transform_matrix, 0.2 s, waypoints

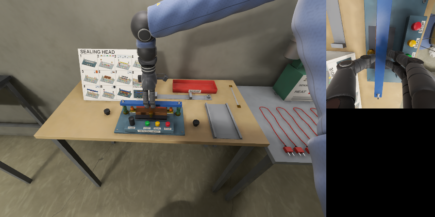R 691 15 97, 0 0 -100, -99 11 0, 23, tips 0 -23 176, 15 22 178, -15 22 178. Base. Head -4 43. Camera 139 -9 575, 72 -5 -69, -7 -100 0
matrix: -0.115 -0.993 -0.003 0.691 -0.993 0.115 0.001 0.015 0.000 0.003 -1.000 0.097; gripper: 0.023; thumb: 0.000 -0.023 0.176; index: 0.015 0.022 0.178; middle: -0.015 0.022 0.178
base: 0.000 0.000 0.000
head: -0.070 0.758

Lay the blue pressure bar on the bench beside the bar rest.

matrix: -0.114 -0.993 -0.003 0.691 -0.993 0.114 0.000 0.015 0.000 0.003 -1.000 0.099; gripper: 0.007; thumb: 0.000 -0.001 0.167; index: 0.015 0.005 0.172; middle: -0.015 0.003 0.171
